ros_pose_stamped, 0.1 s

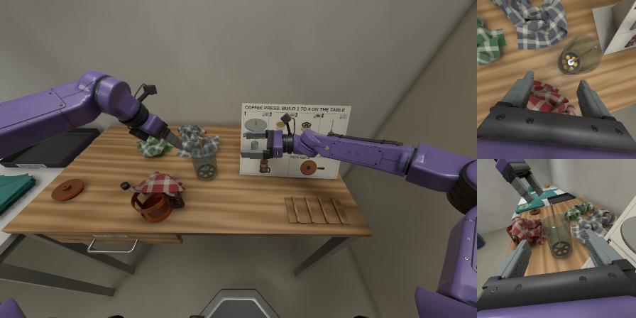R 568 -29 1041, 19 97 -17, 98 -19 0, 94. L 551 235 1073, 39 -23 -89, -47 -88 2, 76. Base. Head 0 45. Camera 131 0 1404, 71 0 -71, 0 -100 0
right_pose: {position: {x: 0.5679, y: -0.0293, z: 1.0409}, orientation: {x: -0.591, y: -0.487, z: -0.495, w: 0.411}}
right_gripper: {position: 0.0940}
left_pose: {position: {x: 0.5513, y: 0.2354, z: 1.0735}, orientation: {x: 0.944, y: -0.235, z: 0.223, w: 0.064}}
left_gripper: {position: 0.0755}
base: {forward: 0.0000, left: 0.0000, turn_left: 0.000}
head: {pan: 0.001, tilt: 0.787}

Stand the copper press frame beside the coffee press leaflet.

right_pose: {position: {x: 0.5679, y: -0.0295, z: 1.0410}, orientation: {x: -0.591, y: -0.487, z: -0.495, w: 0.411}}
left_pose: {position: {x: 0.5428, y: 0.2532, z: 1.0680}, orientation: {x: 0.969, y: -0.184, z: 0.164, w: 0.034}}
head: {pan: 0.003, tilt: 0.786}
